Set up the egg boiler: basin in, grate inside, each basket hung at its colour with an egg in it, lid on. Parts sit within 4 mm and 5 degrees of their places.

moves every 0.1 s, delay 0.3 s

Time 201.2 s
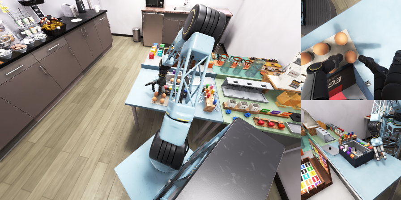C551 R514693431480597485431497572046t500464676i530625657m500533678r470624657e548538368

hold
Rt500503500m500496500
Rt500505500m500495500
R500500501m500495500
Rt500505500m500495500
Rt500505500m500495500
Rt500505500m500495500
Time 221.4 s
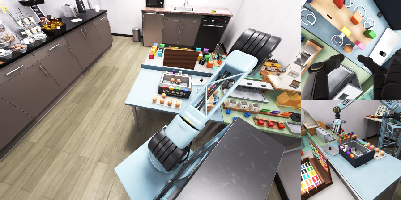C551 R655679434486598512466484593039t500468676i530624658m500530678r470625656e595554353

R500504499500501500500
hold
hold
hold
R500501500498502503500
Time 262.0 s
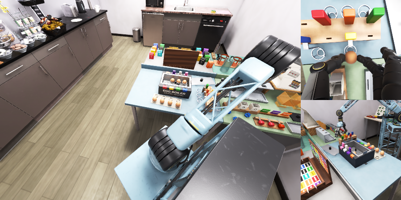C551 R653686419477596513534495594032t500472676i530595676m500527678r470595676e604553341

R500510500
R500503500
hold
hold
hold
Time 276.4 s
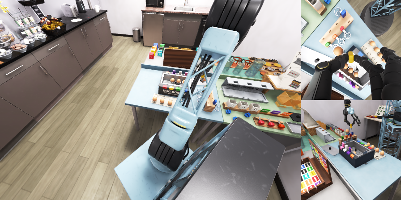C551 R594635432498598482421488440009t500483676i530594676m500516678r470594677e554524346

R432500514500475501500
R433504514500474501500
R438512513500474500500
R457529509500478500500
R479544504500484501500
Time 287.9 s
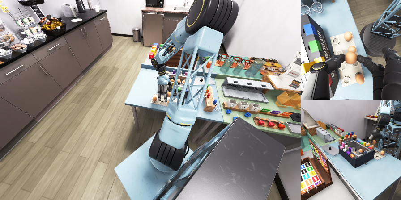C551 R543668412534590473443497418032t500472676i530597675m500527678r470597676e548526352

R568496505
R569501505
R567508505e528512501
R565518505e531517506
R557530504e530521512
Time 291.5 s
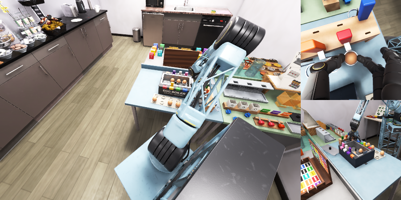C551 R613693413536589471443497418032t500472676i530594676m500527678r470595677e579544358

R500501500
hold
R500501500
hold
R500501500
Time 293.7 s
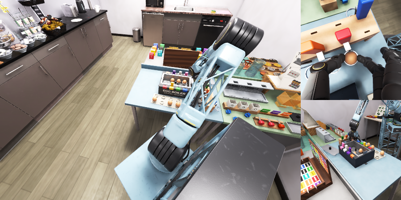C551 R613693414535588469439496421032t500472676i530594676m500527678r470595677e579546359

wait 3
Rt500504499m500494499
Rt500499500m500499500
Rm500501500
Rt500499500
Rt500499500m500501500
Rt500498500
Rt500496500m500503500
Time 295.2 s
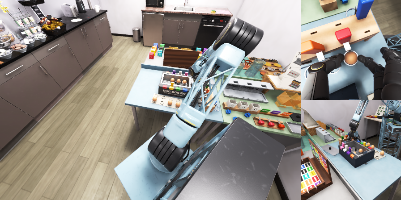C551 R613693413535588469439496421043t500466676i530595676m500532678r470595677e579546359

R499478500501503501500t500501500i500516490r500516490
R500470499503507504500i500516489r500513490
R503460499506513507500i500513490r500509493
R504450498509521510500i500509493r500510492
R506451496512526512500e510479458
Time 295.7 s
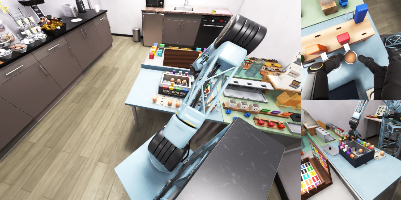C551 R613685413532590469436496424043t500466676i530615665m500532678r470614665e578541354

R509462493514528513500i500503497
R512477490515528512500r500502498e506485463
R513488489517528510500e494483471
R513495487518529508500i500503497e486481477
R514499485519529506500i500504496e483481479
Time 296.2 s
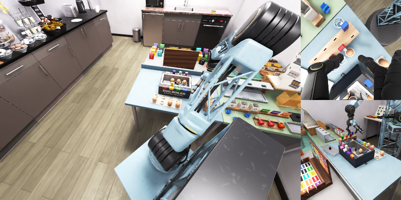C551 R615664411501599483409494459043t500466676i530623659m500532678r470624658e581530334

R514502486519527504500e483483481
R512503488517525502500e485486484
R509505490514520501500e488490489
R506508493510514500500e493495493
R503507496506508499500
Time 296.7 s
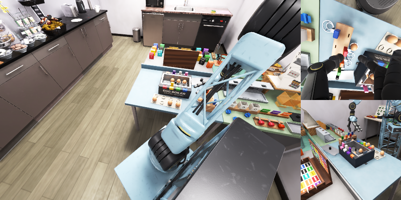C551 R622664406492598518401491506043t500466676i530622660m500532678r470625657e573521324

hold
hold
R500500500500500500500
hold
hold
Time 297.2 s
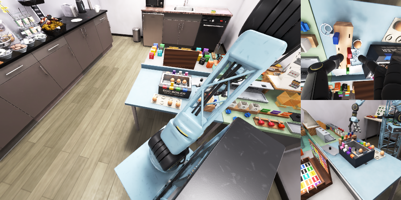C551 R624666404496596529402490519043t500466676i530622660m500532678r470625657e571520321

hold
R501501502496500501500t500504500i500503497m500496500
R501503505491500502500t500506500m500492500
R501504508488500502500m500494500
R502504508488500502500t500506500m500494500
R502503507488501503500t500506500m500495500
R502504507487501503500t500502499m500496499r500499501
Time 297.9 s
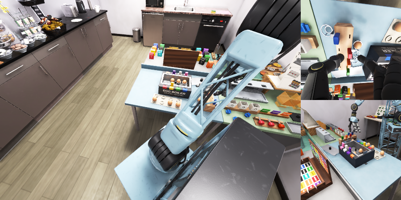C551 R624667405494598521403490520034t500470676i530621660m500527678r470625657e571522328

R502504508487500503500t500505498i500501499m500492497r500496504
R502505508488500503500t500501500i500504496m500499500r500500501
R502508506490500502500t500503499i500503497m500496499r500499501
R501512505492500501500t500505499i500500499m500493498r500497503
R499514503t500500501i500505496m500501501r500502498
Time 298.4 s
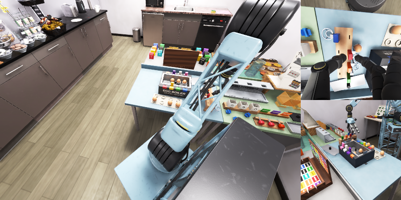C551 R625669408489599498403489523020t500476675i530620661m500519677r470623658e574530342

R500514501i500503497
R500508499500500500500t500498501i500503497m500506502
R500503500i500505496
Rm500501500
hold
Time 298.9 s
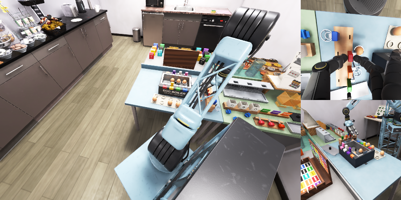C551 R626675410487599489403490524020t500477676i530618663m500520678r470624657e576535349

hold
Rt500503500i500503497m500496500
Rt500505500m500495500
Rm500495500
Rt500505500m500495500
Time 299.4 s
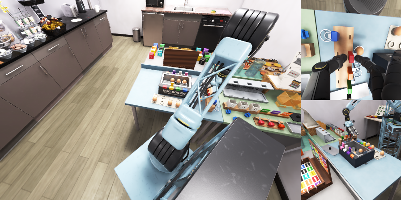C551 R626676410487599489403490524020t500477676i530622659m500521678r470625657e576536349

Rt500505500m500499500
Rt500502499i500503498m500495498r500498502
Ri500499500r500494505
Rt500503499i500498502m500492498r500493506
Ri500494505m500493498r500494505
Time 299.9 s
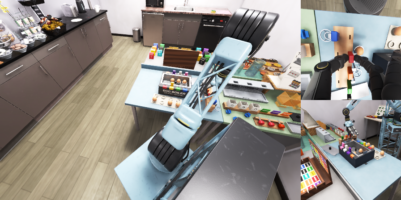C551 R626675410487599489403490524013t500482676i530621660m500518679r470625657e576535349

Rt500504499i500492506r500494505
Ri500495504r500495504
R500499500t500507497i500497502m500489496
Rt500512495i500495503m500482492r500497502
R500497500t500515494i500493504m500477490r500495503
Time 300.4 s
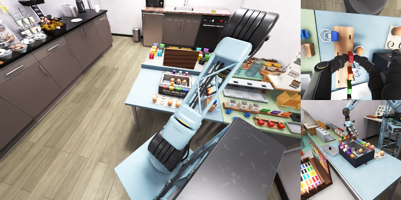C551 R626676410487599489403490524012t500481676i530614665m500516678r470616665e576535349

R500494500i500492505r500493505
R500491500i500492505r500492505
R499490500i500492505r500492505
R499488500i500492505r500495503
R500486500i500494503r500495503
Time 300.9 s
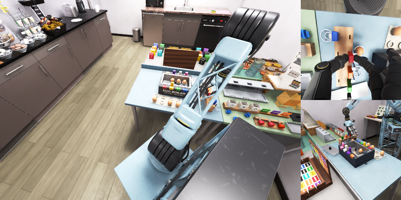C551 R626673410487599489403490524010t500483676i530605671m500515678r470607671e575535348

R500485500
R500485500
R500489500i500497501
R500494500
hold
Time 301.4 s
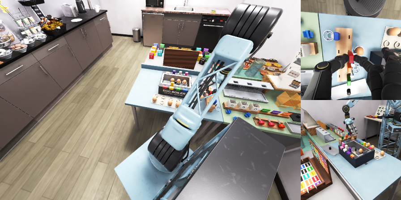C551 R626666410487599489403490524010t500483676i530597675m500515678r470601674e573532345

hold
hold
R496494501500501500500
R491487503500503500500
R485479506500505500500
R481473507500507501500
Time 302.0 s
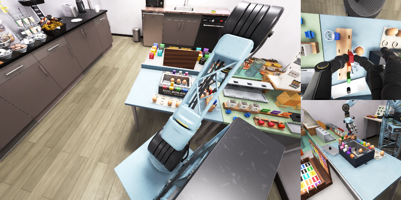C551 R624663411487599489404490525010t500483676i530595676m500515678r470601674e572531345

R476466509500509501500
R471460511500511500500
R463458514500515500500
R456461517500520501500
R449470520500525501500
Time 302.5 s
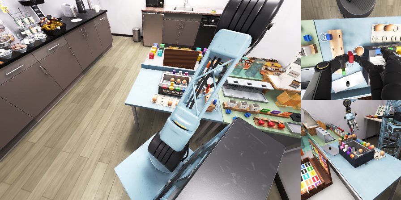C551 R614648415486599492408490538010t500483676i530595676m500515678r470601674e562524341

R444481522500528501500
R442490523500531501500
R441496522500533501500
R441499522501533501500
R443500522501532500500
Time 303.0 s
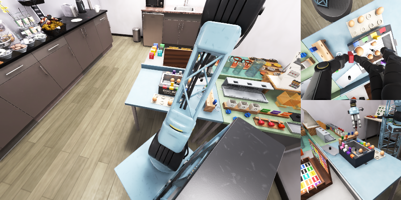C551 R586635426483599499436490576010t500483676i530595676m500515678r470601674e546516336

R447500520501530500500e485494494
R451501519501527501500e494496493
R455504517501525501500e496498497
R455511518501524501500e496501503
R455518517500522500500e498503508
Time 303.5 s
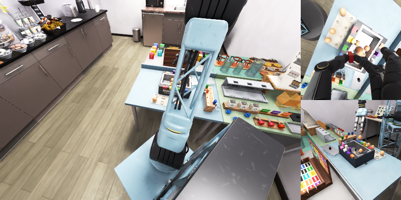C551 R557635437486599509488489599010t500483676i530595676m500515678r470601674e536513333

R464529513500517500500e502507515
R475538510501511500500e506509519
R487540504501505501500e508510519
R496535500e507509516
R500526498e505507512
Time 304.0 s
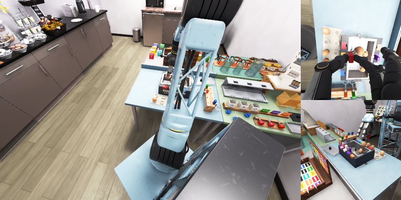C551 R536648445490599513523489597010t500483676i530595676m500515678r470601674e535516340

R501518498e503505507
R501509499e502502503
R500503499e501500501
Re500499499
hold
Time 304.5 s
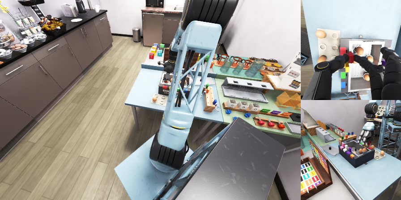C551 R535661445490599514524489596010t500483676i530595676m500515678r470601674e538520346

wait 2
R499502497500500499500
R498505495
R498506495
R499506496500501499500e504501501
R499504498e504501501
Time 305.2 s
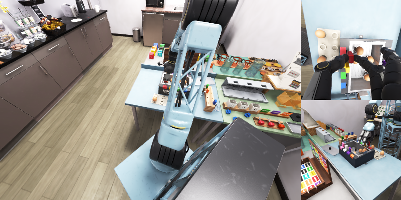C551 R535662444490599514524489596010t500483676i530595676m500515678r470601674e537519346

R500501499500500500500e502501501
hold
hold
hold
hold
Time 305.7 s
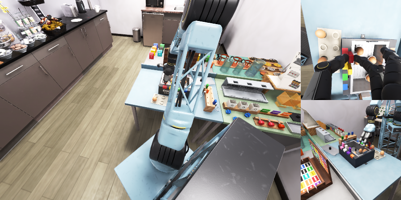C551 R534664443491599514525489596010t500483676i530595676m500515678r470601674e538520346

R500501500
R500503500
R500505500
R500505500
R500504500
R500504499
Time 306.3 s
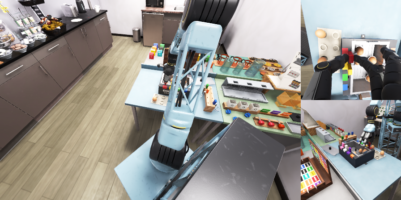C551 R534665443491599514525489596010t500483676i530595676m500515678r470601674e539520347

R500504499
R500504500
R500504500
R500504500
R500504500
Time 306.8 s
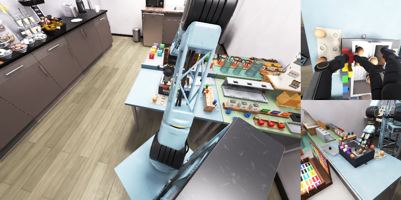C551 R534667443491599514525489596010t500483676i530595676m500515678r470601674e539521348

R500504500
R500503500
hold
R500502500
hold
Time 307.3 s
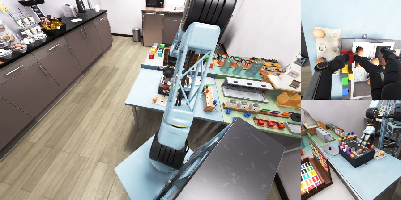C551 R534670443491599514525489596010t500483676i530595676m500515678r470601674e539522350

R500499500
hold
R500500500
hold
hold
hold
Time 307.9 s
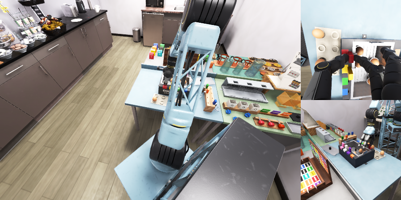C551 R534670443491599514525489596010t500483676i530595676m500515678r470601674e539522350

Rt500510496m500484493
Rt500503499m500495498
Rt500499500m500501500
hold
Rt500499500
Rt500499500m500500499
Rt500496500m500502500
Rt500496500m500503500
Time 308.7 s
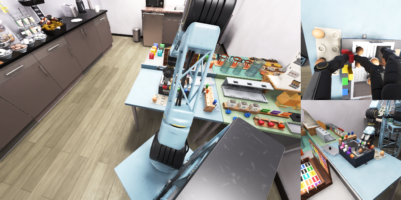C551 R534670443491599514525489596015t500480676i530595676m500519678r470601674e539522350

Rm500503500
Rt500499500i500508496m500502500r500507496
Ri500519490r500514491
Ri500520488r500518488
Ri500516489r500516488
Rm500499500
Ri500507494r500506495
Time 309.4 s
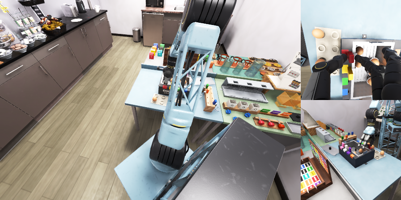C551 R534670443491599514525489596020t500477676i530608670m500521678r470609669e539522350

R500498500t500498500m500501500r500505496
R500490500t500494500m500505500
R498481497500499500500t500491500m500509500
R491476490499493501500t500489500m500511500
R482478480498486503500t500491500m500509500r500501499
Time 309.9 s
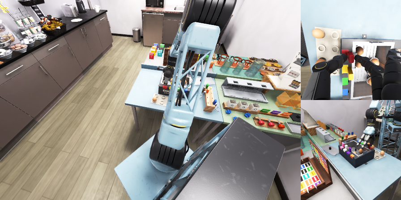C551 R534668443491599514525489596023t500476676i530614666m500522678r470623658e539521348

R473488470498478505500
R467502462497471506500
R465520462496471505500
R468534466495475505500
R474541472496482504500
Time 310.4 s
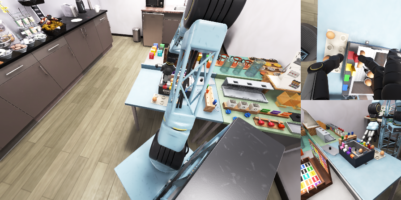C551 R526660433484598509500491600045t500465676i530614666m500533678r470625657e540516339

R481539479497487503500
R487530486498492501500
R492520491499495501500
R496509496e506505506
Re504502501
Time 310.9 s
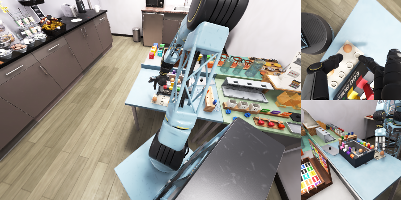C551 R511678417477597495464496593046t500464676i530614666m500533678r470625657e544522349

hold
hold
hold
R500501499
R500508498
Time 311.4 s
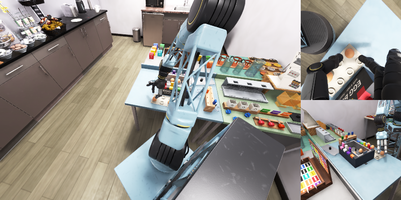C551 R510681416476597494462496592046t500464676i530614666m500533678r470625657e545524350

R499516498
R499521498
R500521498
R500519499
R500516500
R500509500
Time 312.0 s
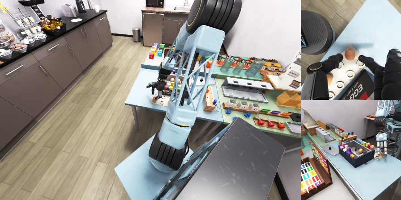C551 R510688415476597494462496592046t500464676i530614666m500533678r470625657e546527356

hold
hold
hold
hold
Rt500504500i500510491m500496500
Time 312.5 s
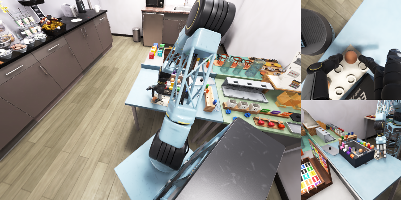C551 R510694415476597494462496592046t500464676i530614666m500533678r470625657e547530359

Rt500505500m500494500
R500500501t500505500
Rt500505500m500494500
Rt500505500m500494500
Rt500501499m500497499
Rt500504499i500504496m500493498r500497502
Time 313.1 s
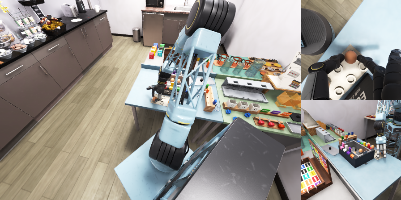C551 R510694415476597494462496592035t500469676i530619662m500528679r470625657e547530359

Rt500507498i500501500m500489496r500493506
Rt500508498i500496503m500488496r500493506
Rt500509498i500494505m500487496r500492506
Ri500492506r500492506
Ri500492505r500492506
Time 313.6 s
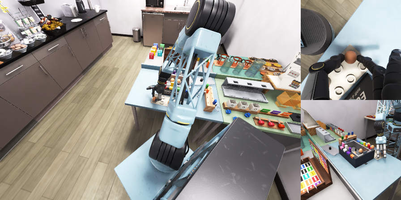C551 R510694415476597494462496592033t500470676i530617664m500526678r470619662e547530359

Ri500494504r500492505
R500495500i500494503r500492505
R500486500i500493504r500492505
R500473499500501500500r500492505
R499460499500504500500i500493503r500492504
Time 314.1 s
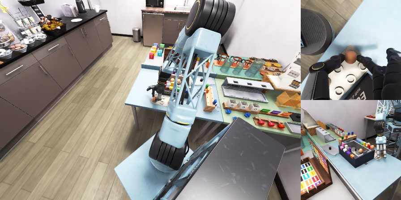C551 R510693415476597494462496592033t500470676i530607670m500527678r470607670e547530358

R501448500500506500500
R504439501499508500500i500495502
R515441504499510500500i500496502r500496501
R531450510500513500500e498484467
R548466515500514500500e509494481
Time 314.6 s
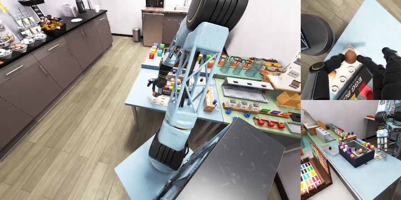C551 R511667415476597497471496596033t500470676i530597675m500527678r470597675e541518341

R560484518499513501500e517502497
R564497520499512501500e521508507
R565501521500512500500e523510511
R565500520500512499500
R564500520500512499500
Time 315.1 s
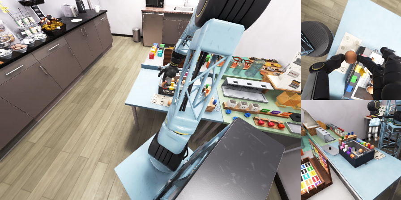C551 R536655423475597502493497600033t500470676i530595676m500527678r470594676e546515332

R564501520500512500500
R564500520500512500500
R564499519501512499500
R563500520501512499500
R563501520500513499500e527520513
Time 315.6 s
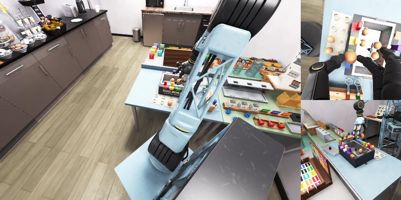C551 R570655434476597506515497599033t500470676i530595676m500527678r470594676e559522339

R563503520500513499500
R559512518501513499500
R549528515501513499500
R534544511501512499500
R515552505500510500500
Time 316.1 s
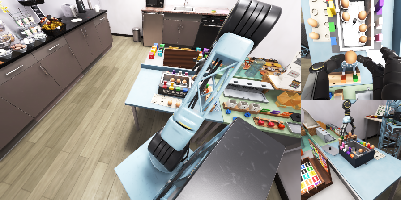C551 R604657445478597512538497592033t500470676i530595676m500527678r470594676e573533348

R502547501501506499500
R497535500501503499500
R498520499
R499508499
hold
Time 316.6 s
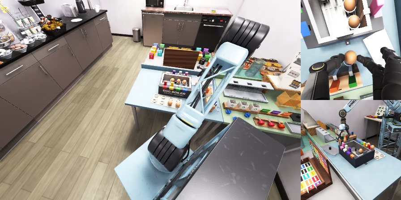C551 R613680448481597515552497586033t500470676i530595676m500527678r470594676e581545356

hold
hold
hold
R505502496
R511505492500500499500
R516507489499501499500
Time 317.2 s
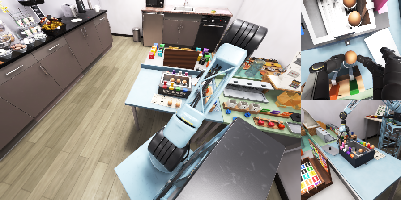C551 R613682448481597515552497586033t500470676i530595676m500527678r470594676e581545357

R516508489499501499500
R512513491
R507517494
R502517498
R500514500500500499500
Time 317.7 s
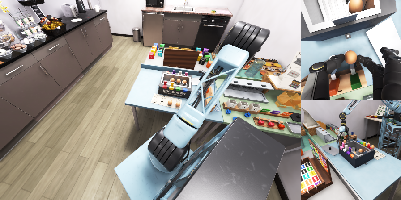C551 R620686443482597515552497585033t500470676i530595676m500527678r470594676e584547356

R500508500
R500502500
hold
hold
hold
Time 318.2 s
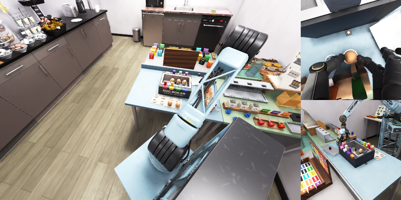C551 R621692443483597515552496585033t500470676i530595676m500527678r470594676e586550358

hold
hold
R500500500
R500501500
hold
hold
R500500500
R500501500
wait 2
